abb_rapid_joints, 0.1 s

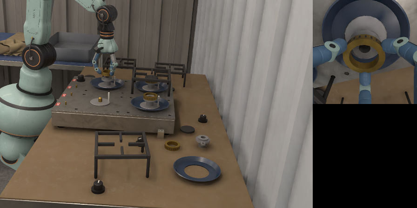R joints 16 -14 126 4 56 -148, 288 -78 150, 3 -1 -100, -65 76 -3, 51, tips 0 -35 146, 29 16 146, -28 17 146. Torso joints 181. Base. Camera 498 -1700 659, 1 93 -37, 100 2 7
MoveAbsJ [15.8,-14.0,125.7,3.7,56.1,-147.9], vmax, fine, tool0;
g_MoveTo 50.8;
Set_thumb [0.0,-34.7,145.7];
Set_index [28.5,16.0,146.0];
Set_middle [-28.3,16.7,146.2];
Set_torso [181.3];
Set_base [0.0,0.0,0.0];

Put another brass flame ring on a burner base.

MoveAbsJ [12.3,-14.7,126.9,-1.1,54.5,-141.9], vmax, fine, tool0;
g_MoveTo 36.2;
Set_thumb [0.0,-23.3,142.2];
Set_index [11.8,7.1,139.8];
Set_middle [-10.7,8.3,140.2];
